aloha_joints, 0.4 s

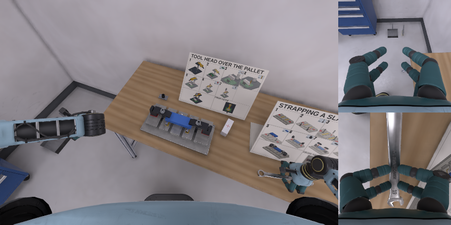R joints -37 47 15 88 53 -63 -4, 237 -527 856, 1 -1 -100, 99 -16 1, 9, tips 19 -13 107, 19 13 107, -19 13 107, -19 -14 107. L joints 68 62 -109 118 24 -98 -133, 414 388 1030, 32 69 -64, 91 -42 0, 30, tips 18 23 131, 19 -23 131, -19 -23 131, -19 23 131. Torso joints 901. Base. Head 0 57. Camera 122 -2 1588, 54 0 -84, 0 -100 0
[1.195, 1.079, -1.906, 2.055, 0.424, -1.712, -2.323, 0.27, 0.018, 0.023, 0.131, 0.019, -0.023, 0.131, -0.019, -0.023, 0.131, -0.019, 0.023, 0.131, -0.647, 0.817, 0.268, 1.534, 0.931, -1.098, -0.075, 0.08, 0.019, -0.013, 0.107, 0.019, 0.013, 0.107, -0.019, 0.013, 0.107, -0.019, -0.014, 0.107, 0.901, 0.000, 0.000, 0.000, -0.001, 0.999]

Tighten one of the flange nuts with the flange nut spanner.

[1.195, 1.079, -1.906, 2.055, 0.424, -1.712, -2.323, 0.27, 0.018, 0.023, 0.131, 0.019, -0.023, 0.131, -0.019, -0.023, 0.131, -0.019, 0.023, 0.131, -0.768, 0.929, 0.229, 1.920, 0.882, -1.185, -0.200, 0.00, 0.019, -0.005, 0.101, 0.019, -0.001, 0.096, -0.019, -0.001, 0.096, -0.019, 0.000, 0.095, 0.901, 0.000, 0.000, 0.000, -0.001, 0.999]
